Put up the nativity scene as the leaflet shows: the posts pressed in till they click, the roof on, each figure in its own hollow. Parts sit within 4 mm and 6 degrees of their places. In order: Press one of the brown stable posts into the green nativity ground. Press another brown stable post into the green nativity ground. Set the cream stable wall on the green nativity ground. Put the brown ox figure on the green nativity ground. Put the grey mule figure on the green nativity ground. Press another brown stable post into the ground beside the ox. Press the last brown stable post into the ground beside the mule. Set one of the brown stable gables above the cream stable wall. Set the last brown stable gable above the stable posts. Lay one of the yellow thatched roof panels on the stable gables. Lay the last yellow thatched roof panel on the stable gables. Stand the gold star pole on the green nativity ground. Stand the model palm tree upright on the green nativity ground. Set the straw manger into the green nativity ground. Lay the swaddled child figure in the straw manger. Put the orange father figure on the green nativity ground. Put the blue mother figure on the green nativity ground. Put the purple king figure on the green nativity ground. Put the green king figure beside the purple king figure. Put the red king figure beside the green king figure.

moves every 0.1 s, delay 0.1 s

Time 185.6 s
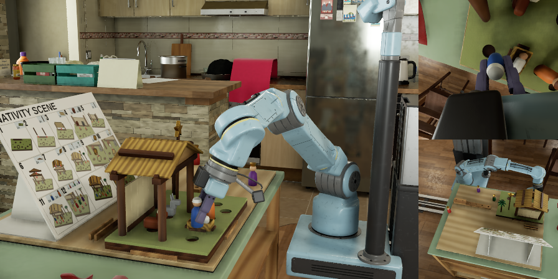C512 R495597485460591491477500597024e548552566

R495507494
R498501499
hold
hold
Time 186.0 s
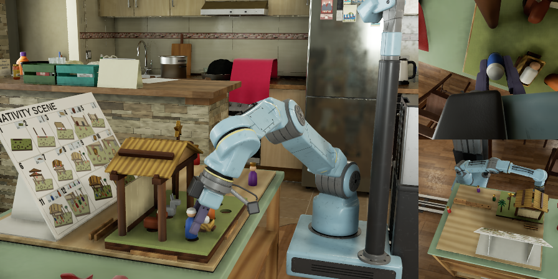C512 R492600482459591490478501598024e547558562

R500500500
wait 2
R501501500501500499500
R502502500
R501503500
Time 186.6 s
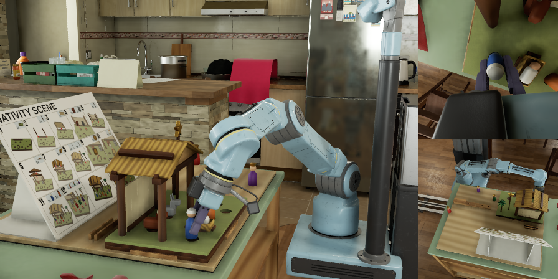C512 R493601482460591491478500598024e547558561

R500504500
R500505500
R500504500
R500502500
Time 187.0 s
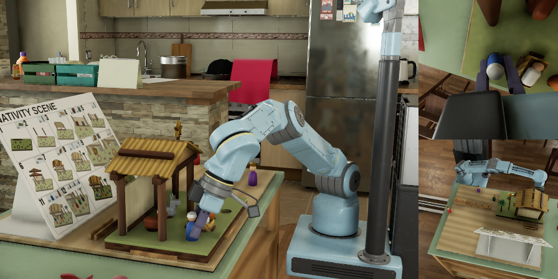C512 R493603482460591491478500598024e547558562

R500502500500500500511
hold
hold
hold
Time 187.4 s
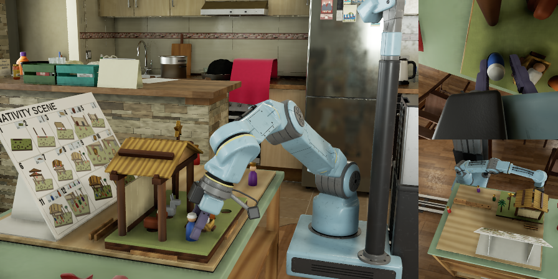C512 R493603482460591491478500598035e547558562

hold
R501499498
R501497497
R500494498
R500489499
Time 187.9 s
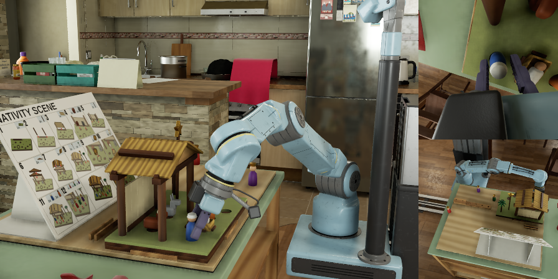C512 R493602482460591491478500598035e547559561

R501478500
R503469501
R509472505500501499500
R516480509500503498500
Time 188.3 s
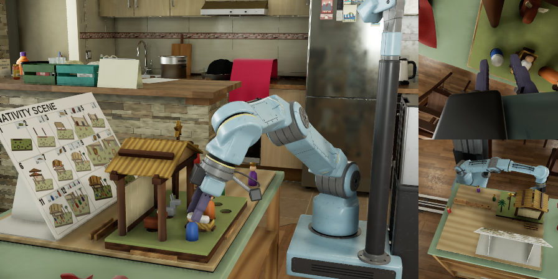C512 R494592482460591491478500598035e549559559

R520489519500504498500
R520496527501504498500e503465533
R520499535501505498500e503465538
R521501541501506497500
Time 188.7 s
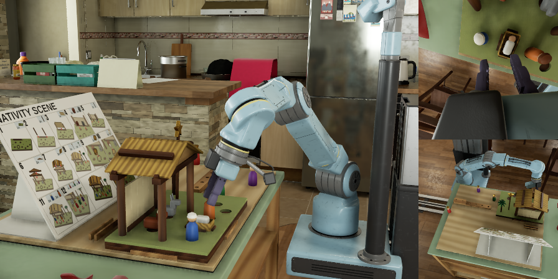C512 R504588493462592494485500599035e553543572

R522500548500507496500
R519499550500507496500
R517500550501507496500
R516500550501507496500
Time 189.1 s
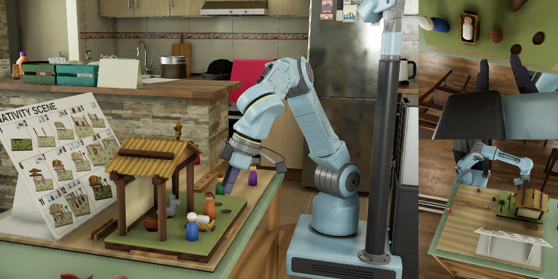C512 R511588512466594498494500600035e557531587

R515500552500507496500
R515500553500507496500
R514500552501506496500
R513499551500506497500
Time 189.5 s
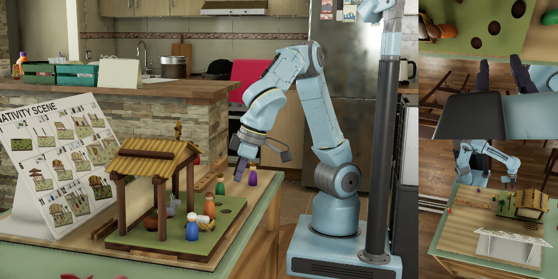C512 R518588535471596501505500600035e567521604

R513499552500507497500
R513500552500507496500
R512500552500507496500
R511500553500507496500
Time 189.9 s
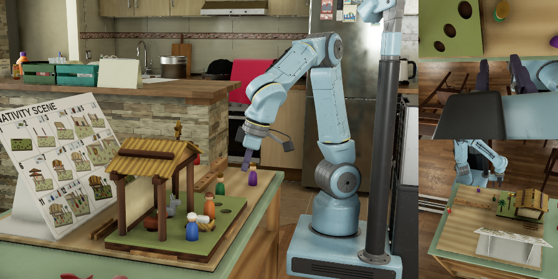C512 R524589558476597503515500599035e583514615

R512500552500507496500
R511500550500507497500
R510501546500506497500
R507503537500504497500
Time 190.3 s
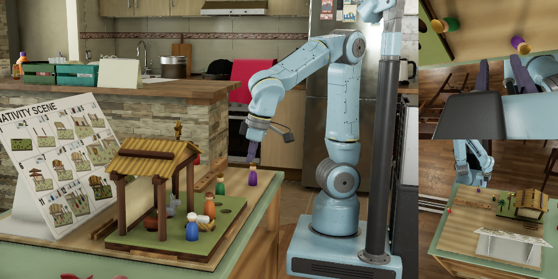C512 R529589581481598505526500597035e601512621

R505506527500503498500
R503508516500502499500
R501507507
R500504502
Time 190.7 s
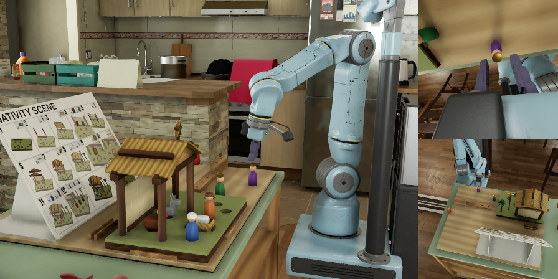C512 R531591591484599505530500595035e608512622

hold
hold
hold
R500507499500501500500
R500515499
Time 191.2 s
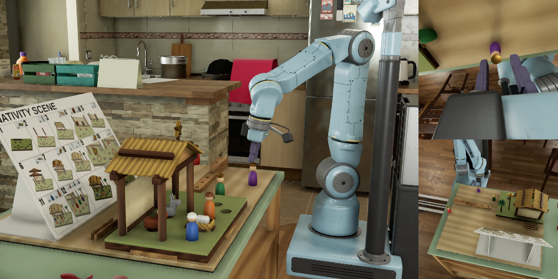C512 R531592591484599505530500596035e608512622

R499522499
R500526500
R500526501
R501521501
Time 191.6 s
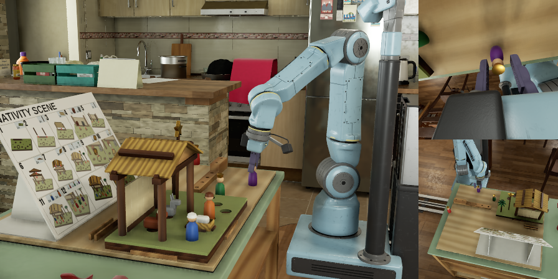C512 R531601591484599505530500595035e603512622

R501513501
R501507501
R500503501
hold
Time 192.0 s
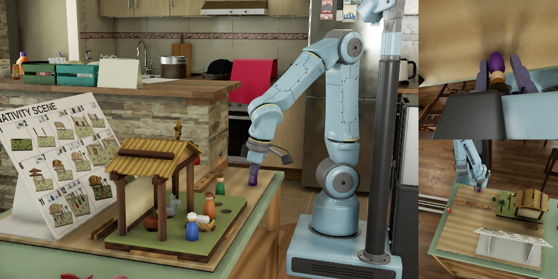C512 R531608592484599505530500595035e599512622

hold
R500499500500500500484
hold
R500500500
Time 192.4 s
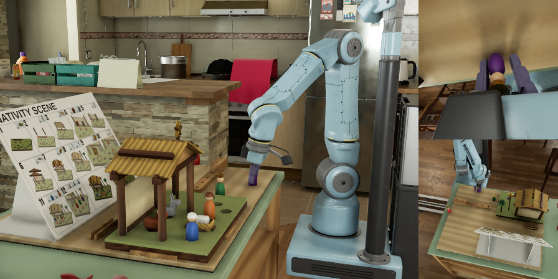C512 R531608592484599505530500595032e599512622

hold
R500499500
R500495499
R499489497500500500490
